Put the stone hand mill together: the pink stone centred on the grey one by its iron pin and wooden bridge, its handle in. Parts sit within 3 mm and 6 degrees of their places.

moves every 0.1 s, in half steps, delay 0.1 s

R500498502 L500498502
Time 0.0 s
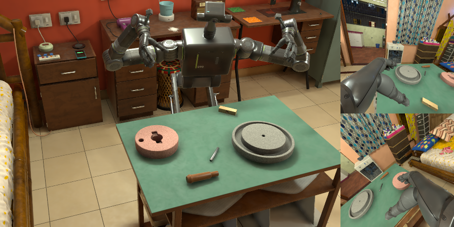C534 R488678636576552460448511416096t515488623i521606624m504606625r487607622l472604602e424713701 L632686661439563451459528587096t515512623i521394624m504394625r487393622l472396602e690726734

B502497502
B507488508
B515476517
B522465525
B528457530
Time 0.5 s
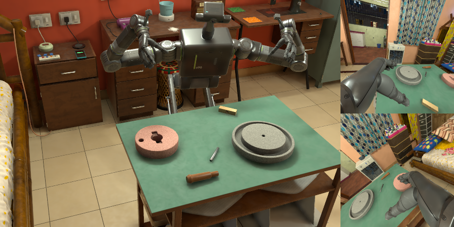C534 R488677630577552462450511414096t515488623i521606624m504606625r487607622l472604602e421713694 L631686660441562449456528585096t515512623i521394624m504394625r487393622l472396602e686726734

B532451535
B535446538
B535446539
B534449536
B530455533
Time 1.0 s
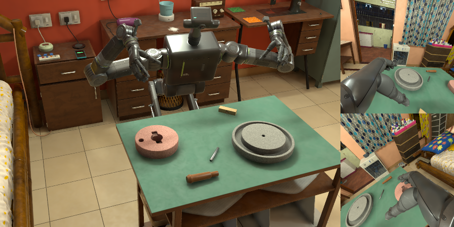C534 R481678601581552473462511408096t515488623i521606624m504606625r487607622l472604602e408713658 L619686649448563442445528579096t515512623i521394624m504394625r487393622l472396602e666726731

B524462527
B517473519
B510484511
hold
hold
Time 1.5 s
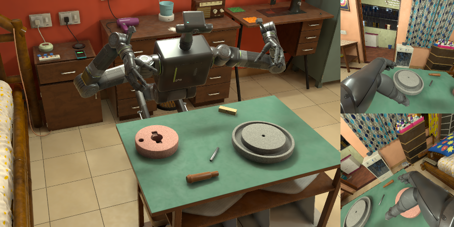C534 R480678584583552479469511406096t515488623i521606624m504606625r487607622l472604602e402713632 L614686642453563438440528575096t515512623i521394624m504394625r487393622l472396602e653727727

hold
hold
hold
hold
hold
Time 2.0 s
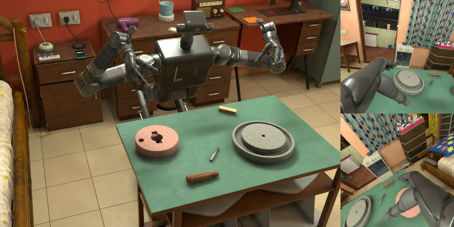C534 R480678585583552479469511406096t515488623i521606624m504606625r487607622l472604602e402713633 L614686643453563438440528575096t515512623i521394624m504394625r487393622l472396602e653726728

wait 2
Li498500500m500512501r500507501l500501500
Li496500500m500543488r500533498l502518507
Li495500500m501558464r502561474l505549500
Lm502542455r502554453l507562474
Li498500500m502518467r504529453l505542454
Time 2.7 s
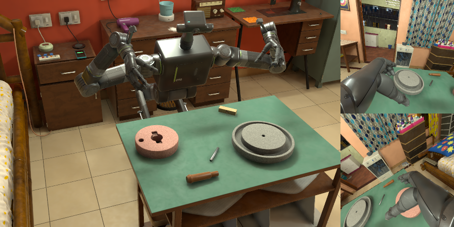C534 R480678585583552479469511406096t515488623i521606624m504606625r487607622l472604602e402713632 L614686643453563438440528575081t515512623i517394624m504438611r486432617l473419609e653726727

Lm501504486r502506474l502513462
Lm500502493r500501491l501500483
Lm500501495r500500495l501500494
L498498500t500495501i500505501r500499496l501500496
L495498497t500490502i500510502
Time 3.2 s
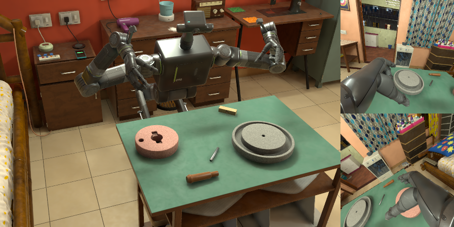C534 R480678585583552479469511406096t515488623i521606624m504606625r487607622l472604602e402713632 L614686643453563438440528575072t515512623i515395624m506457575r490461569l479461562e653726727

L488500488502498500500t500488501i500512501
L480500475504496499500t500489499i500513495
L467504458508494499500t500490494i500511491e507478438
L452510436512490500500t500489488i500511484e500482377
L437516417516488498500t501489484i501511487e486478342
